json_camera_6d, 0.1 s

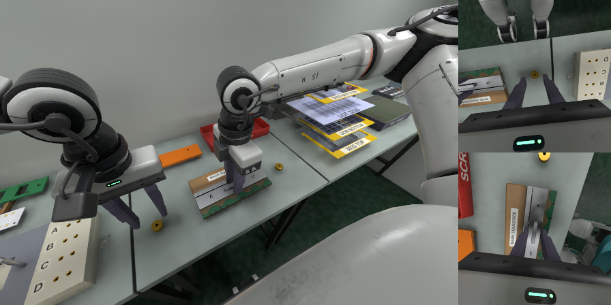R 13 86 427, 0 72 69, 48 60 -64, 32. L -176 139 337, 0 73 69, -88 33 -35, 46. Base. Camera 402, 0 -72 -69
{"right": {"position": [0.013, 0.086, 0.427], "rotation": [0.877, -0.333, 0.347, 0.481, 0.603, -0.636], "gripper": 0.032}, "left": {"position": [-0.176, 0.139, 0.337], "rotation": [0.482, 0.605, -0.634, -0.876, 0.330, -0.352], "gripper": 0.046}, "base": [0.000, 0.000, 0.000]}

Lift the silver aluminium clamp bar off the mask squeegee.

{"right": {"position": [0.013, 0.086, 0.426], "rotation": [0.877, -0.333, 0.347, 0.481, 0.603, -0.636], "gripper": 0.000}, "left": {"position": [-0.176, 0.139, 0.337], "rotation": [0.482, 0.605, -0.634, -0.876, 0.329, -0.352], "gripper": 0.046}, "base": [0.000, 0.000, 0.000]}
